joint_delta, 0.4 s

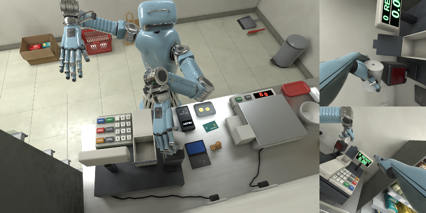R joints 108 76 -42 97 -77 77 -162, 516 -103 416, 11 9 -99, 77 62 14, 54, tips 57 141 60, 29 204 87, 5 218 91, -20 206 87, -45 176 77. L joints 98 69 -40 84 40 -115 7, 584 400 355, -27 58 -77, -95 -30 11, 66, tips 17 -50 128, 25 -132 127, 6 -133 127, -12 -130 122, -28 -131 106. Torso joints 331. Camera 830 487 1055, -42 -25 -87, -52 85 1

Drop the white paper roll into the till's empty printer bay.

R500500501499500500500499t500500500i500500500m500499500r500500500l500500499 L740410109413704497744485t499493500i499507500m500505500r501503501l500500500
